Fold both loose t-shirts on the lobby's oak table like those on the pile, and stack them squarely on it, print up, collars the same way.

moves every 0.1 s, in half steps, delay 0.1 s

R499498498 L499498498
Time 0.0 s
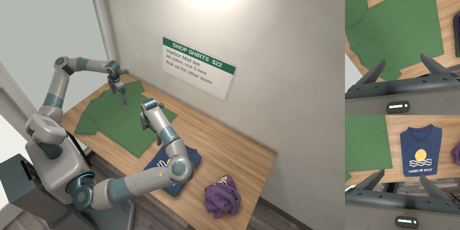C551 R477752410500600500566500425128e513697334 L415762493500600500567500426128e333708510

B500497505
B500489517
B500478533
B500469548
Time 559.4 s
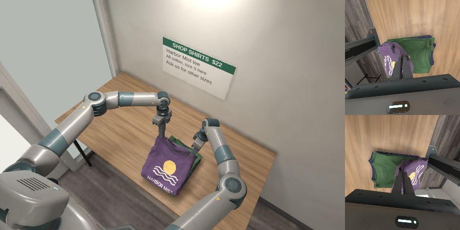C551 R536763385476597490444478420006e557684307 L491763416498596474556523580005e410687413

R479496474 L479498474 B512500500
R479498474 L477498474 B513499500
R477498472 L477498472 B513499500
R476498471 L476498471 B513499500
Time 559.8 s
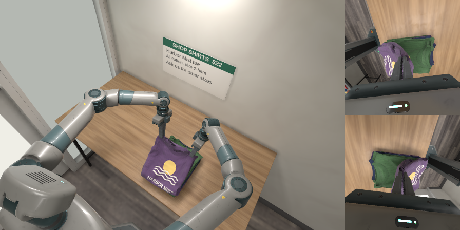C551 R536763386476597490444478420006e562684308 L492763417498597474556523580005e409686418

R475498467 L475496467 B514499500
R472496466 L472496466 B515498500
R472498466e508496488 L472498466 B516498501
R472498466 L470498466e477498507 B516499501
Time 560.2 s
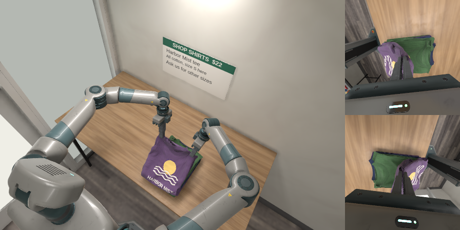C551 R536763386476597490444478420006e568684309 L492762416498597474556522580005e408686424

R471498464 L470498466e477494507 B516499500
R469498463 L470498464 B516499500
R468496461 L468498461 B517499500
R468498461 L468498461 B517499500
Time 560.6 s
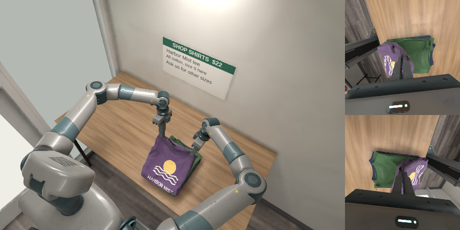C551 R536763386476597490444478420006e575683311 L492763417498597474555522580005e408685431

R469498463 L469498463 B517498500
R469498463 L469498463 B517498500
R471498462 L468498461 B518498500
R471498462 L469498463 B518499500
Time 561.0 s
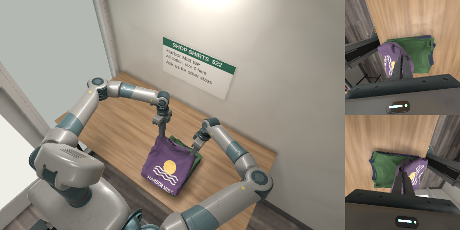C551 R536763386476597490444478420006e581683314 L492763417498597474556522580005e408685437

R469498463 L469498463 B517499500
R469498463 L469498463 B516499500
R468498461e506498487 L469498463 B516498500
R469498463e503496492 L469498463 B517498500
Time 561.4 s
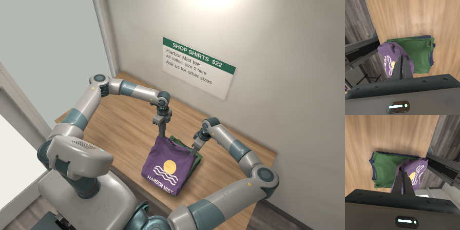C551 R537763386476597490444478420006e588683316 L492763417498597474556523580005e409685444

R471498464 L471498464 B516499500
R472500466 L472500466 B515499500
R473498468 L471498468 B515499500
R473496468 L471496468 B515499501
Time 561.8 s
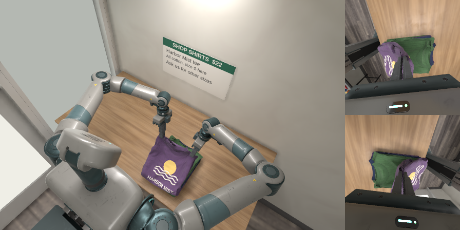C551 R536763386476597490444478420006e593682319 L492763417498597474555523580005e410685450

R475496469 L475498467 B514499501
R476498471 L476498471 B513499500
R476498471 L478498470 B512499500
R479498472 L479498474 B511499500
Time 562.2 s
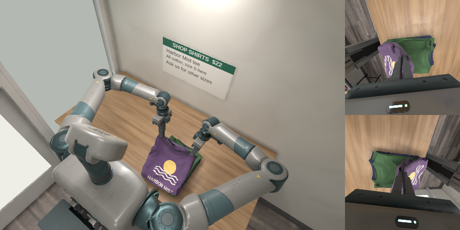C551 R536763386476597490444478420006e598682322 L492763417498597474555523580005e411685455

R479498474 L480498475 B510499500
R481498477 L481498477 B510499500
R481498479 L481498479 B509499500
R485498482 L484498480 B508499500
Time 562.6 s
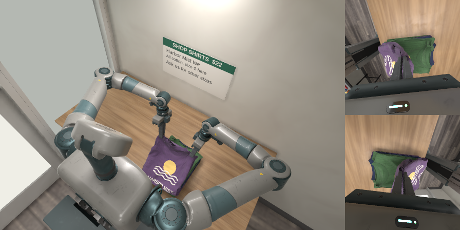C551 R536763385476597490444478420006e601682324 L492763416498597474555523580005e412685458

R487498483 L485498484 B506500500
R488498485 L487498483 B506500500
R488498485 L489498487 B505500500
R489498489 L489498489 B504499500
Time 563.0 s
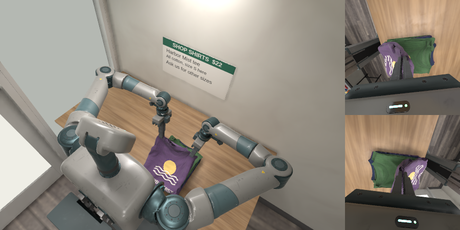C551 R536763385476597490444478420006e603682326 L491763416498597474555523580005e413685461

R495498491
L495498493
hold
hold
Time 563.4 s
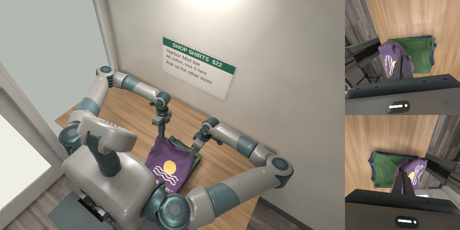C551 R536763385476596490444477420006e604682327 L491763416498596474555523580005e413686462

hold
R497498499
hold
hold
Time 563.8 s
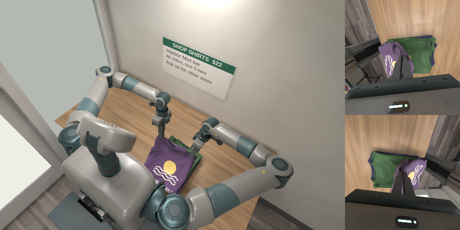C551 R536763385476597490444478420006e604682326 L491763416498596474555523580005e413686461

hold
R501504502 L501502502
R505510509498500501500 L505508509498500501500
R511520517497500503500 L511520517496500501500
R516528526495500504500 L516530526494500502500
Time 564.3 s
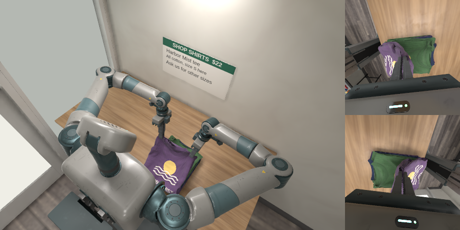C551 R536763385476597490445478420006e604683327 L491763416498596474555523580005e413686461

R521536533493500505500 L521538533493500505500
R524542536493500505500 L524542536493500505500
R523544534493500505500 L524542536493500505500
R523542534493500505500 L523542534493500505500
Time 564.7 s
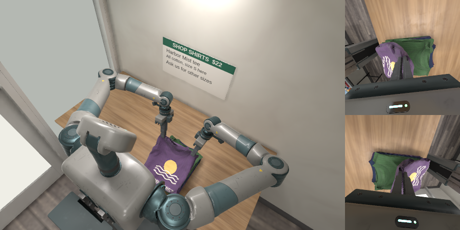C551 R539769390473595486445473421006e603687330 L494769421496595470555527579005e416690461

R520540531493502505500 L522540530493500505500
R519538527493500505500 L519538527493500505500
R517536523493500505500 L518536525493500505500
R517534522493500505500 L515536522493500505500
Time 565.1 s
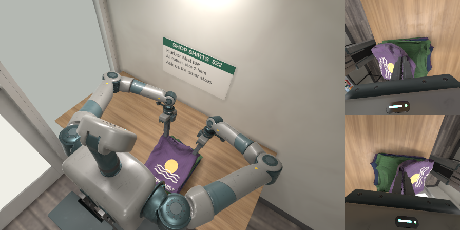C551 R543775396470594482446468422006e600692334 L498775426493594466554532578005e420694460

R515534522493500505500 L517534522493500505500
R515534522493500505500 L515534522494500507500
R514534520493500505500 L514534520494500507500
R513534518493500505500 L513532518493500505500
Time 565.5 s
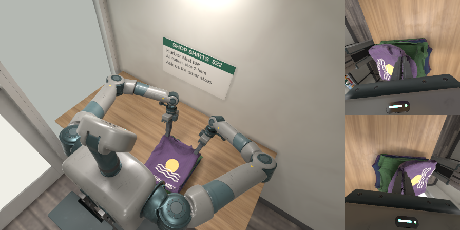C551 R545781399468592478447463424006e597696338 L501781430491592462553537576005e425699458

R513534517493500505500 L511534517493500505500
R511536517493500505500 L513536517493500505500
R511536517493500505500 L511536517493500505500
R510534515491500504500 L510534515493500505500
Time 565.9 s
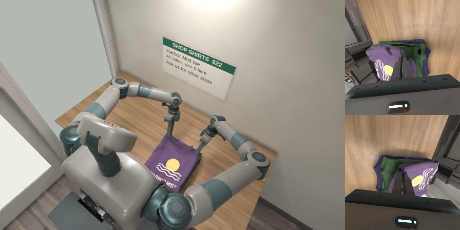C551 R548787403465590474448458425006e594700342 L503787433488590458552542574005e429703457

R509530512493500503500 L509530512493500505500
R507522508494500502500 L505522509
R503512503 L504512505
hold
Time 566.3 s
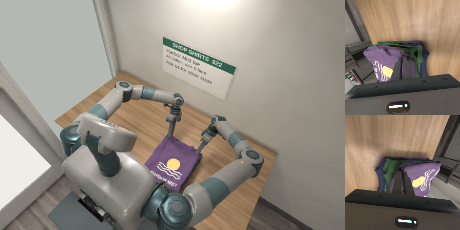C551 R549792405463588470449454427006e590704346 L505793436485588454551546573005e434707454

hold
hold
hold
L499498498499500503500
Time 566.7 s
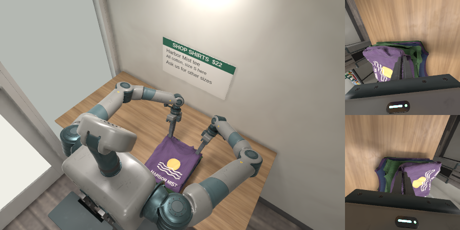C551 R550793405462588470450453427006e590705346 L505793436485588454551546573005e435707454

hold
hold
L497498497500500500500
hold
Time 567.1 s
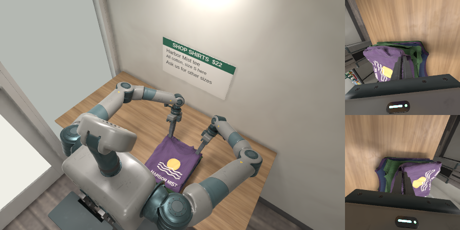C551 R550793405463588470450453427006e590705346 L505793436485587454550547572005e436707454

L497498499
hold
hold
hold
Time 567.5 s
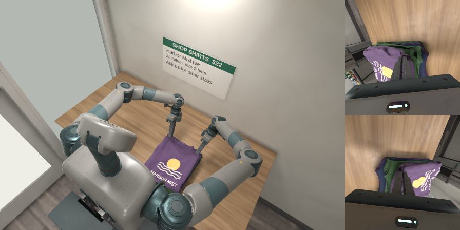C551 R550793405463588470450453427006e590705346 L505793436485587454550547573005e435707454

hold
hold
R497498499
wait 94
R499498498
R500502500499500503500 L500502500498500501500
R501506502497500503500 L501506502497500503500
R502514506493500505500 L502514506493500505500
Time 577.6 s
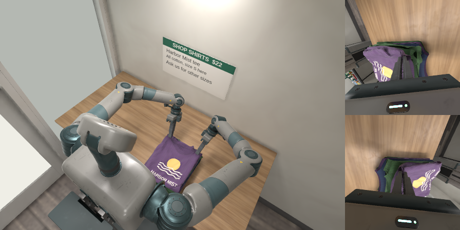C551 R550793406462588470450453427006e590705347 L505793437485587454550547572005e435707454

R505522509489500506500 L505522507490500508500
R506528511486500509500 L504528511488500509500
R507532512486500509500 L507532512486500509500
R507532512486500509500 L505532513488500509500
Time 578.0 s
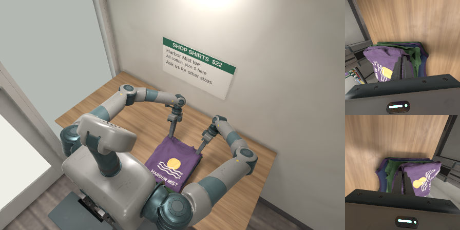C551 R550796407460585466451449429006e585709351 L506796438482585450549551570005e440710451

R506528511488500507500 L506530511488500509500
R505522507489500506500 L504522509492500507500
R501516504493500505500 L502516506494502507500
hold
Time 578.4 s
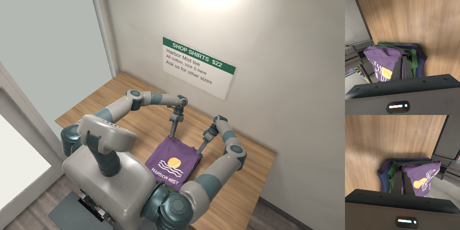C551 R552802409455579459454440434006e577714358 L507802440478580444546560566005e450715446

R499504498498500501500
L497498499500500500500
L497498497
hold
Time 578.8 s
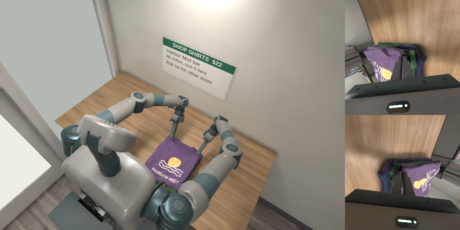C551 R552803410454578458455439435006e574716360 L508803441476578443545561565005e453717443

hold
hold
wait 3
L497496497498500501500
hold
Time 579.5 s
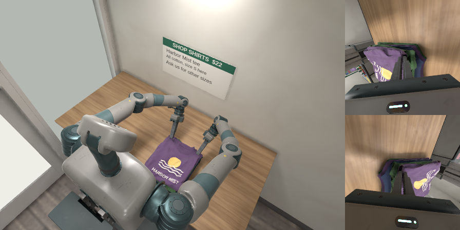C551 R552803410454578458455439435006e573716360 L508803441477578443545561565005e453717443

hold
hold
hold
hold
hold
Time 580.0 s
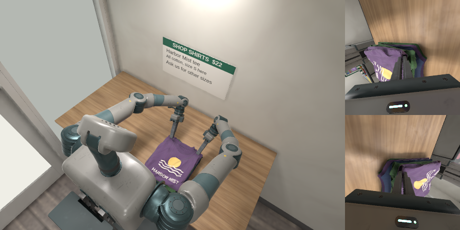C551 R552803410454578458455439435006e574716360 L508803441476578442545562564005e453717443

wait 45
R499496496500500500504 L499498498502500499510
L499498498502500499505
R499496498
L497496499500500500500
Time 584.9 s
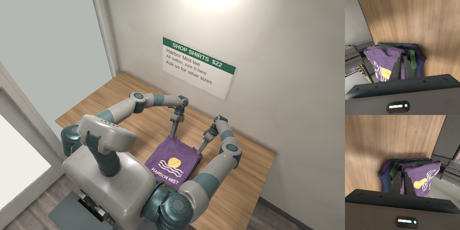C551 R552803410454578458455439435010e574716360 L508803441477578442545561565010e453717443

hold
hold
hold
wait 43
R497498497500500500510 L497498497500500500510
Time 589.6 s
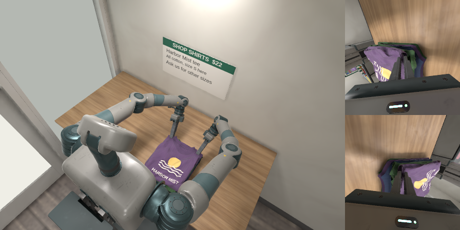C551 R552803410454578458455438435010e573716360 L508803441477578442545562565010e453717443

R499496498 L499498498
R500496500 L500496500
R503494503502500499500 L503494501
R505492507 L505492507502500499500
